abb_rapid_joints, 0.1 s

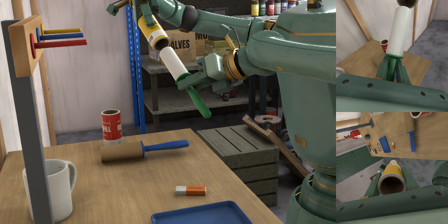R joints 119 33 -74 75 -74 91 -154, 592 -59 1119, -3 80 -60, -11 -60 -79, 49. L joints 111 62 -90 133 -138 41 -169, 545 106 998, 64 -65 -40, -77 -50 -40, 20. Torso joints 180. Camera 800 971 1207, -22 -93 -29, -97 25 -5
T_ROB_R: MoveAbsJ [118.7,32.8,-74.1,74.5,-74.4,90.8,-153.5], vmax, fine, tool0;
T_ROB_R: g_MoveTo 49.3;
T_ROB_L: MoveAbsJ [111.3,62.4,-89.6,133.2,-137.8,41.2,-169.3], vmax, fine, tool0;
T_ROB_L: g_MoveTo 19.9;
Set_torso [179.7];

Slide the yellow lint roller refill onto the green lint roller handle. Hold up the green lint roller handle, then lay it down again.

T_ROB_R: MoveAbsJ [118.1,31.9,-74.2,74.1,-74.3,90.6,-153.6], vmax, fine, tool0;
T_ROB_R: g_MoveTo 38.9;
T_ROB_L: g_MoveTo 0.5;
